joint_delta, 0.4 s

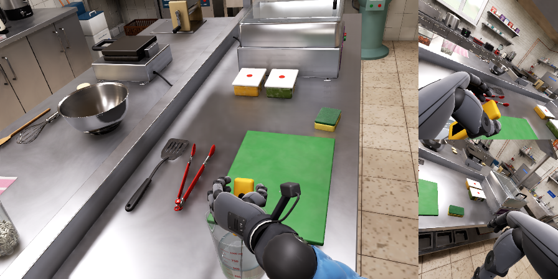R joints 122 11 -77 104 -98 103 -89, 431 29 303, 0 0 -100, 100 0 0, 96, tips 17 -13 122, 29 106 124, 6 107 125, -18 107 121. L joints 0 45 67 92 82 -76 36, 396 666 190, 71 -60 -37, -65 -76 0, 49, tips 16 -14 123, 27 -80 124, 6 -80 125, -16 -80 121. Torso joints 341. Camera -42 875 660, 77 -27 -58, -42 -90 -13

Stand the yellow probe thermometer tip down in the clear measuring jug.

L497515518486509485498524t500514500i501487500m500487500r499487500
